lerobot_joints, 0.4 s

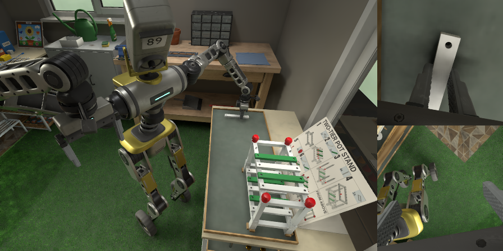R joints 20 128 16 117 -39 102 -148, 247 -318 474, 0 0 -100, 0 -100 0, 110. L joints 67 105 -113 94 94 -45 -158, 182 582 27, 0 0 -100, 58 -81 0, 21. Torso joints 440. Base. Camera 651 -405 844, -53 54 -66, 72 69 -1
{"right_j1.pos": 20.2, "right_j2.pos": 127.8, "right_j3.pos": 16.1, "right_j4.pos": 117.3, "right_j5.pos": -39.2, "right_j6.pos": 102.3, "right_j7.pos": -148.3, "right_grip.pos": 100, "left_j1.pos": 67.2, "left_j2.pos": 105.5, "left_j3.pos": -113.2, "left_j4.pos": 94.4, "left_j5.pos": 93.9, "left_j6.pos": -44.8, "left_j7.pos": -158.4, "left_grip.pos": 19, "t1.pos": 440.0, "forward.pos": 0.0, "left.pos": 0.0, "turn_left.pos": 0.0}

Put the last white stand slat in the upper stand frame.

{"right_j1.pos": 20.2, "right_j2.pos": 127.9, "right_j3.pos": 16.1, "right_j4.pos": 117.2, "right_j5.pos": -39.1, "right_j6.pos": 102.3, "right_j7.pos": -148.4, "right_grip.pos": 100, "left_j1.pos": 68.3, "left_j2.pos": 110.2, "left_j3.pos": -100.1, "left_j4.pos": 106.5, "left_j5.pos": 88.6, "left_j6.pos": -58.7, "left_j7.pos": -132.6, "left_grip.pos": 0, "t1.pos": 439.7, "forward.pos": 0.0, "left.pos": 0.0, "turn_left.pos": 0.0}
